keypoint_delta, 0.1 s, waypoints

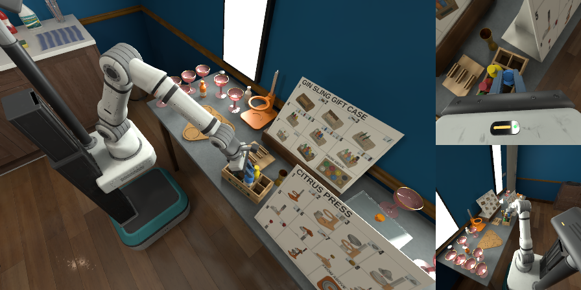R 132 715 422, 53 84 -13, -25 1 -97, 20. Base. Camera 857, 0 79 62, 100 0 0

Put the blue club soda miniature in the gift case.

R501505500493501481503500519 B500500500
